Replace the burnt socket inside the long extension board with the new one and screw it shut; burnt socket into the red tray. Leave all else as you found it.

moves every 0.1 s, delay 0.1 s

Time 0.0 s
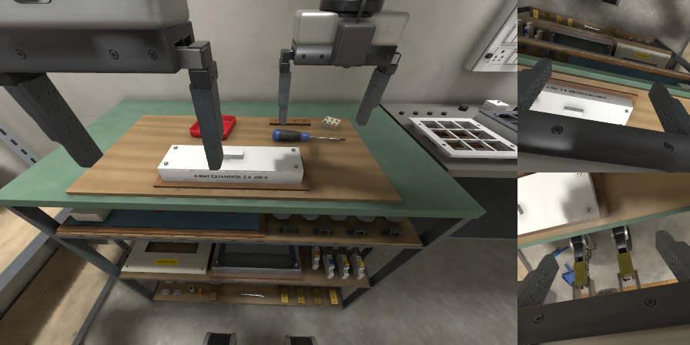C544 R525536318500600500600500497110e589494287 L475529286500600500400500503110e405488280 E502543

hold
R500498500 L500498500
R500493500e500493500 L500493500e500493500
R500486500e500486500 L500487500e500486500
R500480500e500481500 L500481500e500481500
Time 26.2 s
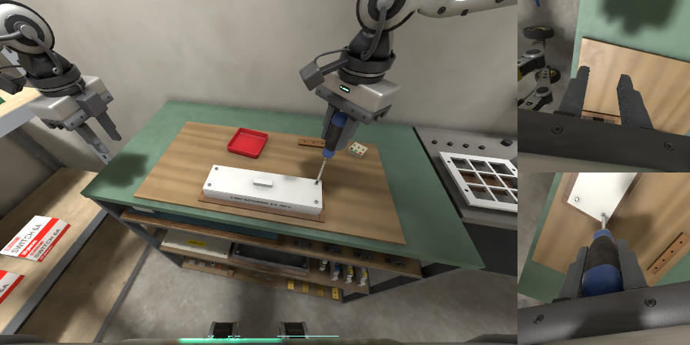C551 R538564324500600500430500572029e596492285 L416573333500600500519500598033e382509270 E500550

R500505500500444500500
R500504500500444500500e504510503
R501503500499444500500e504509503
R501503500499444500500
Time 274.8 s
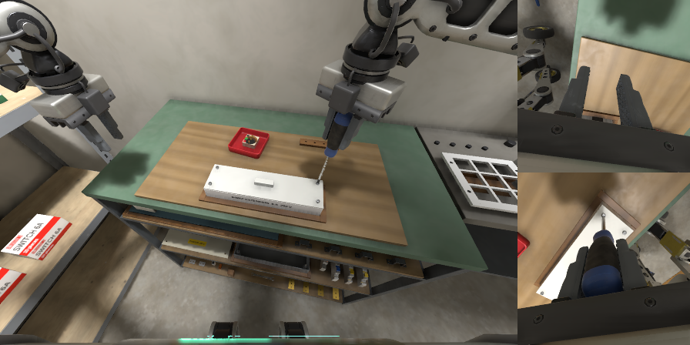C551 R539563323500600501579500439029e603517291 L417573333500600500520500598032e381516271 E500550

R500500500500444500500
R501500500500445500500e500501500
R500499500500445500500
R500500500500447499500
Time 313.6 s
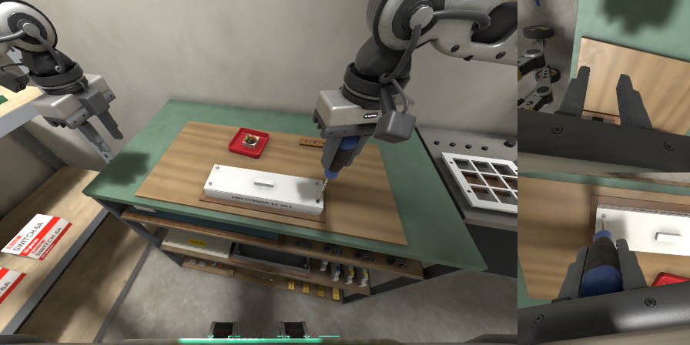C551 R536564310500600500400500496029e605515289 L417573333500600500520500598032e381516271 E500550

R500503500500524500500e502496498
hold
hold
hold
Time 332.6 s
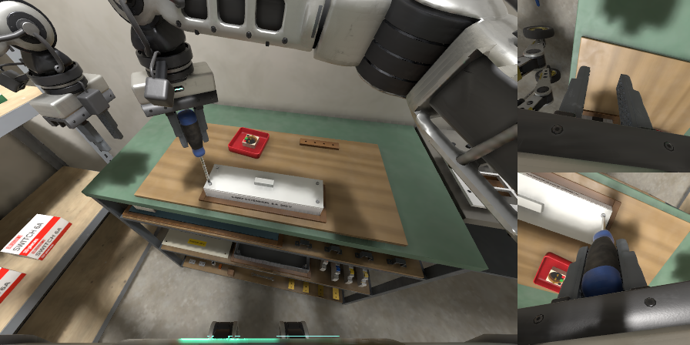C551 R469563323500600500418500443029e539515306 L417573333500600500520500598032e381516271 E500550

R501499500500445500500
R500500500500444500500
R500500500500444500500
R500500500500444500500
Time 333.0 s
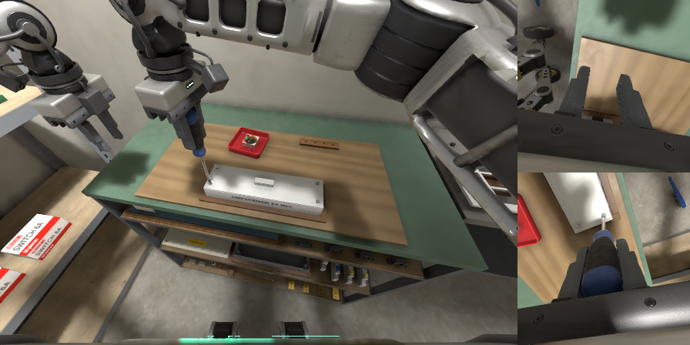C551 R469563323500600500487500401029e539517306 L417573333500600500520500598032e381516271 E500550

R501500500500444500500
R501500500500444500500
R500500500500444500500
R500500500500444500500
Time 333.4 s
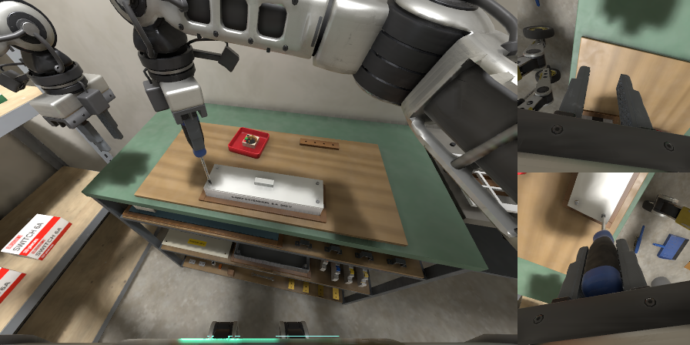C551 R470563323500600500564500424029e539518306 L417573333500600500520500598032e381516271 E500550

R500499500500444500500
R500499501500444500500
R500500501500445499500
R499500500500445499500
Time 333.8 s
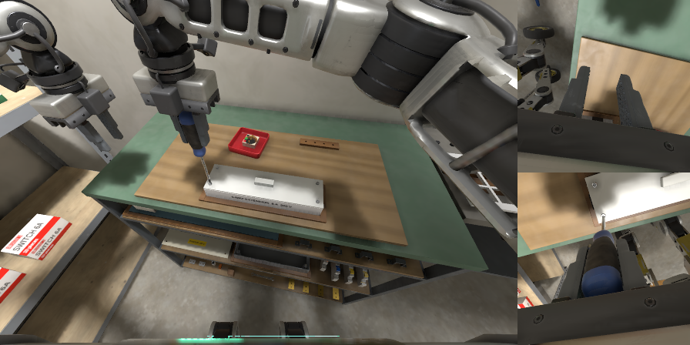C551 R470563323500600500600500496029e539519306 L417573333500600500520500598032e381516271 E500550

R499500500500444500500
R500501500499446500500
R500503500500459500500
R500505500500478500500
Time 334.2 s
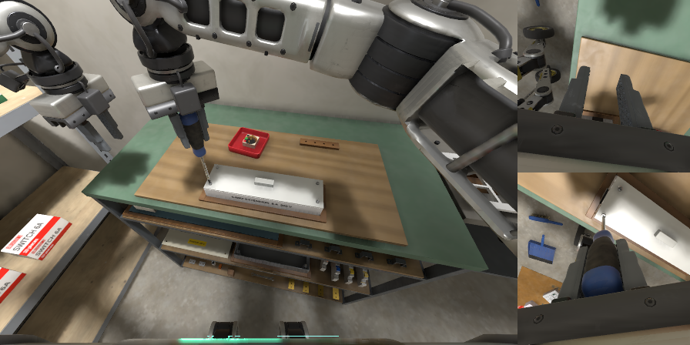C551 R469563323500600500573500568029e539520306 L417573333500600500520500598032e381516271 E500550

R501504500500510500500
R501504500500539500500
R500504500500554500500
R500503500500557499500
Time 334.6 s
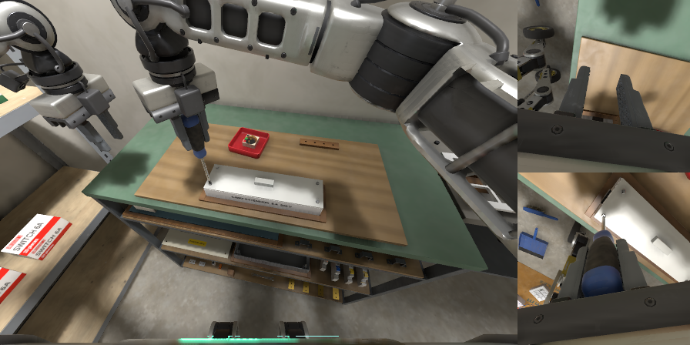C551 R469564323500600500588500548029e539520307 L417573333500600500520500598032e381516271 E500550

R500503500500557499500
R501503500500557500500
R501503500500557500500e500504501
R500503500500557500500
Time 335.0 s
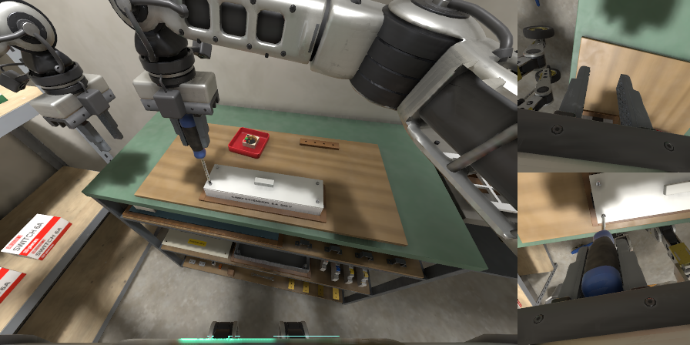C551 R470564323500600500594500467029e539519307 L417573333500600500520500598032e381516271 E500550

R500503499500557499500
R500503499500557500500
R500503500500557500500
R500503500499557500500
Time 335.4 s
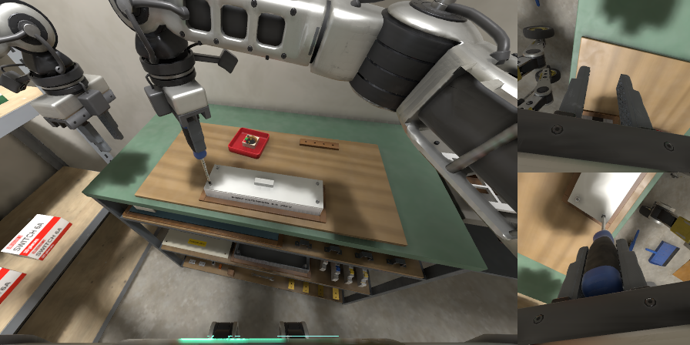C551 R470564323500600500539501408029e539519307 L417573333500600500520500598032e381516271 E500550

R499503500500557500500
R499503500500557499500
R499503500500557500500
R500503500500557500500
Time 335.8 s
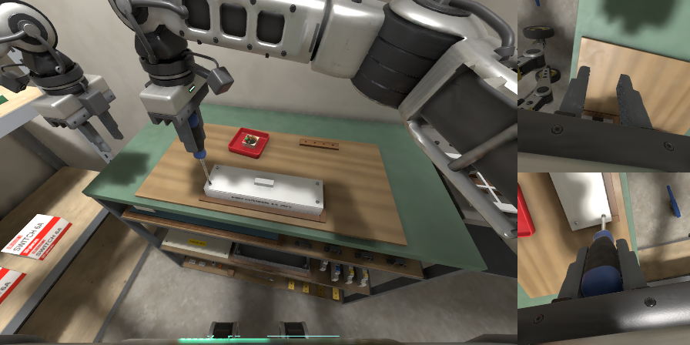C551 R469564323500600500458500409029e539518306 L417573333500600500520500598032e381516271 E500550

R500503500500557500500
R500503500500557500500
R500503501500557500500
R500503501500557500500
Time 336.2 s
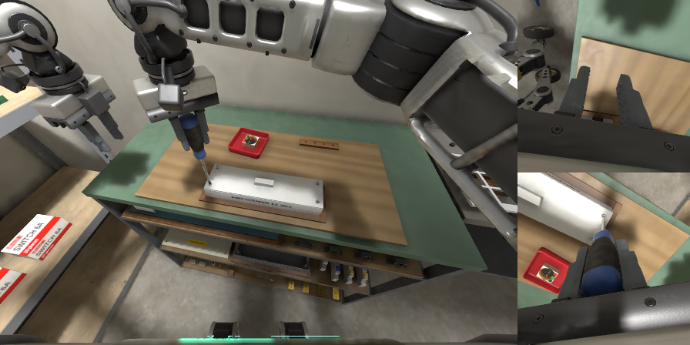C551 R469564323500600500405500469029e539517306 L417573333500600500520500598032e381516271 E500550

R500503501500557500500
R500503500500557500500
R500503501500557500500
R500503501500553500500
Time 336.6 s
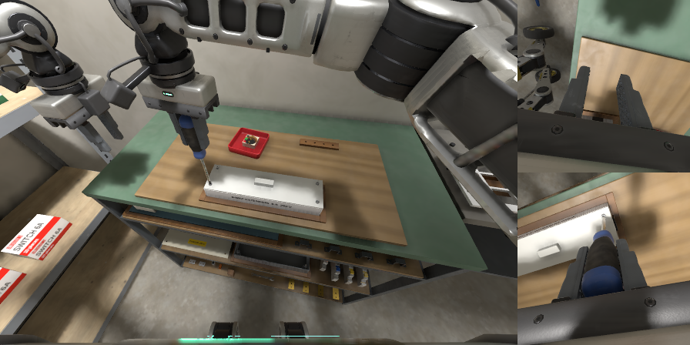C551 R469564323500600500413500550029e539515306 L417573333500600500520500598032e381516271 E500550

R500503500500534500500
hold
hold
hold
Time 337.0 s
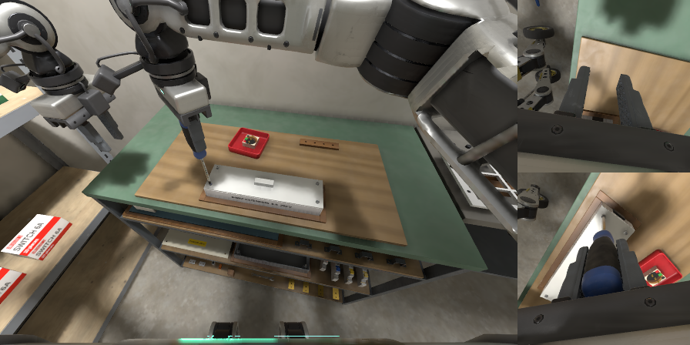C551 R469564323500600500439500579029e539515306 L417573333500600500520500598032e381516271 E500550

R500500500500509500500
R500497500500512500500
R500496500500489500500
R499497500500461500500
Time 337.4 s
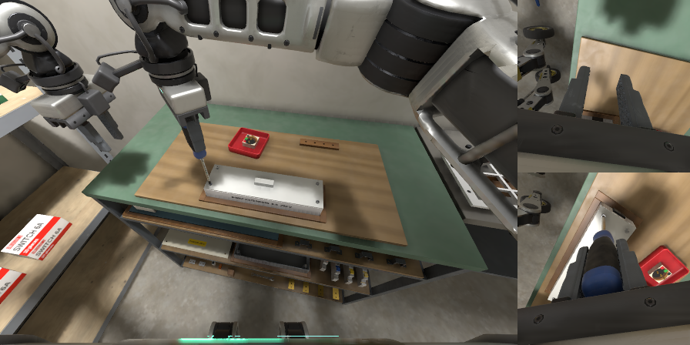C551 R469564323500600500445500584029e539514306 L417573333500600500520500598032e381516271 E500550

R499499500500447500500
R500499500500445500500
R500499499500444500500
R500500499500444500500
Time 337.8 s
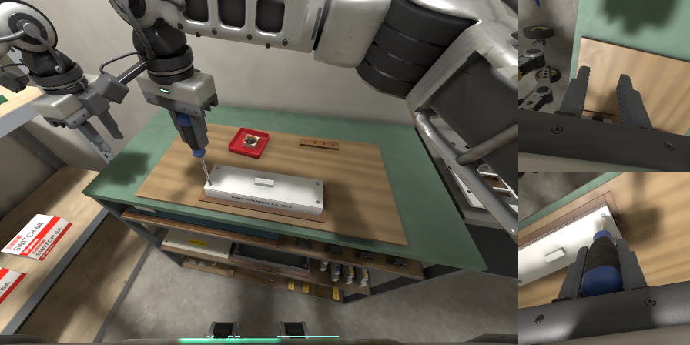C551 R469563323500600500403500522029e539516306 L417573333500600500520500598032e381516271 E500550

R500500499500444500500
R500500500500444500500
R501500500500444500500
R501500500500444500500
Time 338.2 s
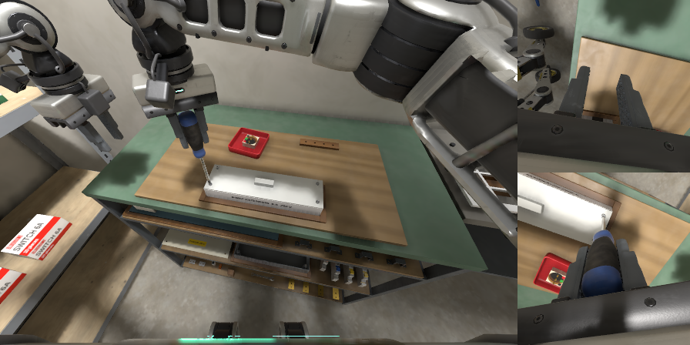C551 R469563323500600500418500443029e539517306 L417573333500600500520500598032e381516271 E500550

R501500500500445500500
R500500500500445500500
R500500500500444500500
R500499500500444500500
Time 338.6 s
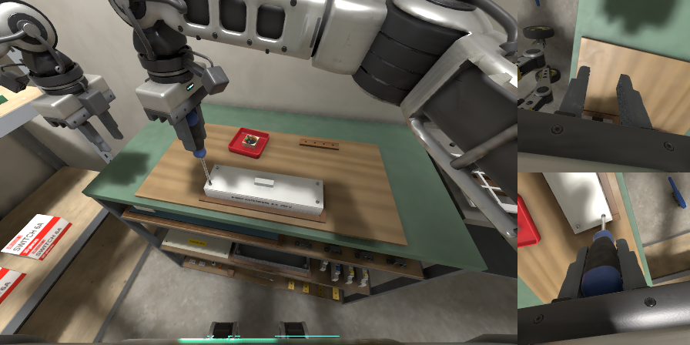C551 R469563323500600500487500401029e539518306 L417573333500600500520500598032e381516271 E500550

R500499500500444500500
R500500500500444500500
R501500500499444500500
R501500501499444500500
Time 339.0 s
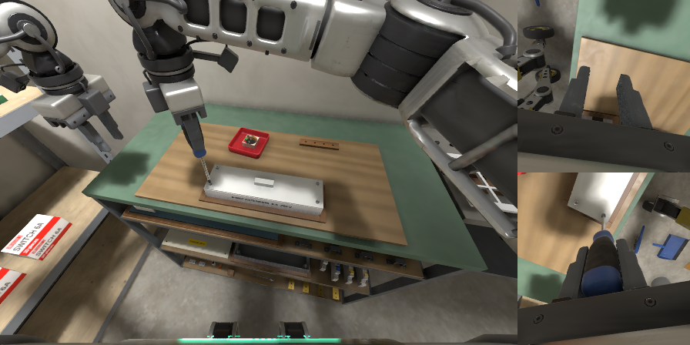C551 R470563323500600500564500424029e539519306 L417573333500600500520500598032e381516271 E500550

R500500501500444500500
R500500500500444500500
R500500500500444500500
R500500500500444500500
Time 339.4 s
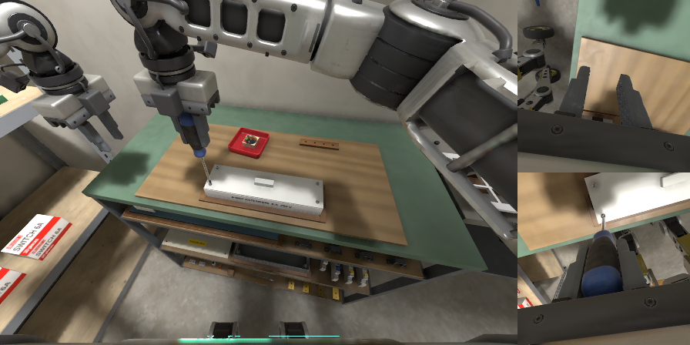C551 R470563323500600500600500496029e539519306 L417573333500600500520500598032e381516271 E500550

R499500501500445500500
R499500500500447500500
R500503500500459500500
R500505500500477500500
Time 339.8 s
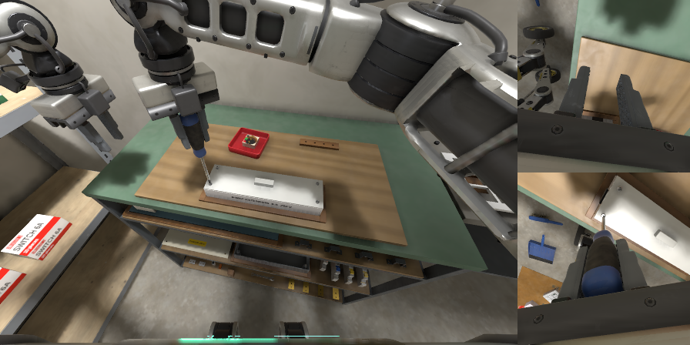C551 R469564323500600500573500568029e539520306 L417573333500600500520500598032e381516271 E500550

R500504500500510500500
R500504500500540500500
R501504500500554500500
R501503500500557500500
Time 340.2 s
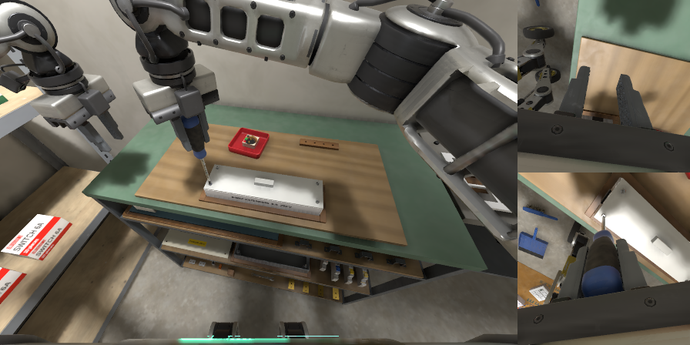C551 R469564323500600500588500547029e539520307 L417573333500600500520500598032e381516271 E500550

R500503500500557500500
R500503500500557499500e498504500
R500503500500557499500
R500503500500557500500
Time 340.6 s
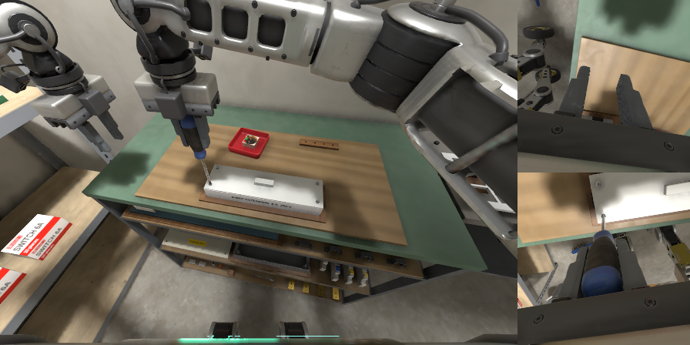C551 R469564323500600500594500467029e539521307 L417573333500600500520500598032e381516271 E500550

R500503499500557500500
R500503499500557500500
R500503500500557500500
R500503500499557500500
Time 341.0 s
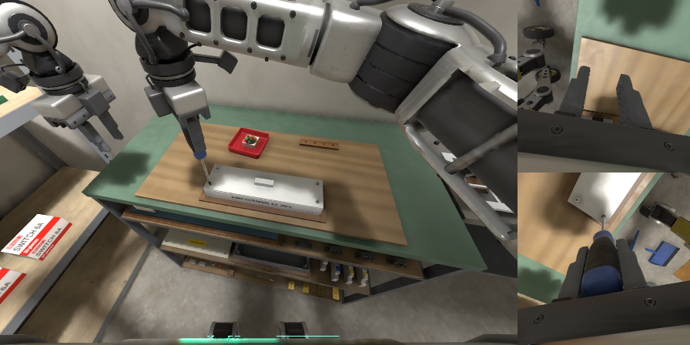C551 R469564323500600501539501408029e539520307 L417573333500600500520500598032e381516271 E500550

R500503500499557500500
R499503500500557500500
R499503500500557500500
R499503500500557500500
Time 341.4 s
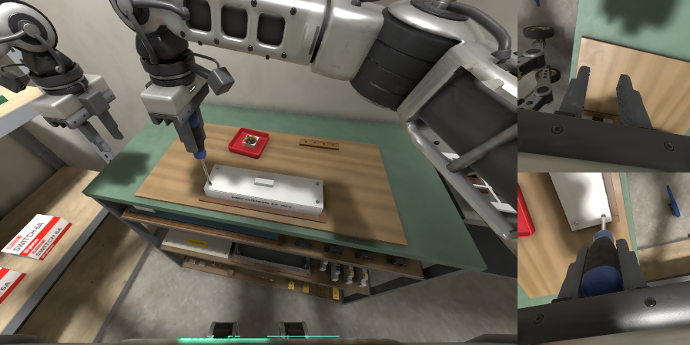C551 R469565323500600500458500409029e539519306 L417573333500600500520500598032e381516271 E500550

R500503500500557500500
R500503500500557500500
R500503500500557500500
R500503501500557500500
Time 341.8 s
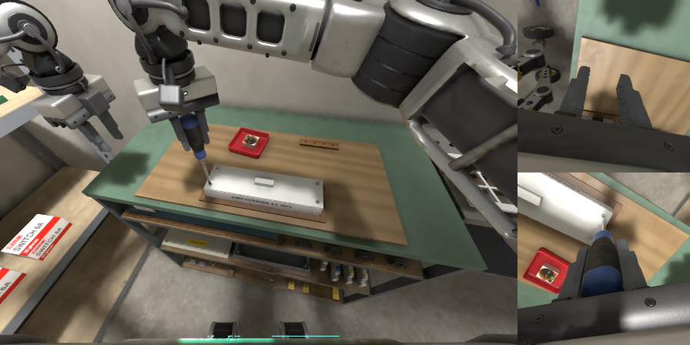C551 R469565323500600500405500469029e539518306 L417573333500600500520500598032e381516271 E500550

R500503501500557500500
R500503501500557500500
R500503501500557500500
R500503501500553500500
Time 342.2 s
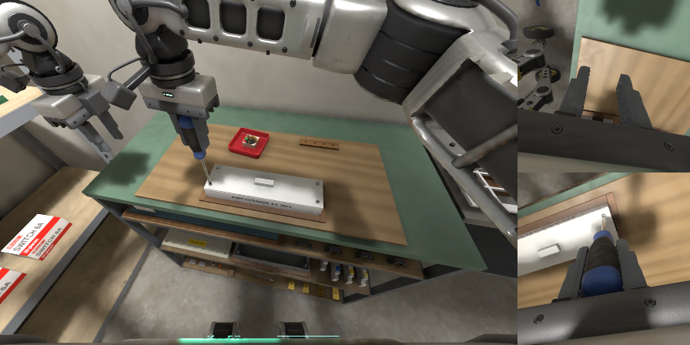C551 R469565323500600500413500549029e539516306 L417573333500600500520500598032e381516271 E500550

R500503501500534500500
hold
R500503500500503500500
hold
